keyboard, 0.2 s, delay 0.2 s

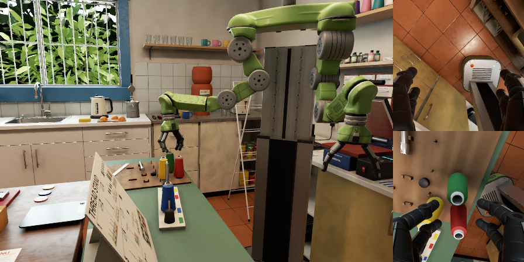R -127 344 1332, 8 99 -12, 83 0 56, 59, tips 18 -38 147, 18 37 147, -18 37 146, -18 -37 147. L 499 277 815, 0 100 0, -88 0 48, 126, tips 18 74 147, 18 -74 147, -18 -74 147, -18 74 147. Base. Camera 484, 0 18 98, 100 -1 0

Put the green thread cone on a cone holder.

R> f11
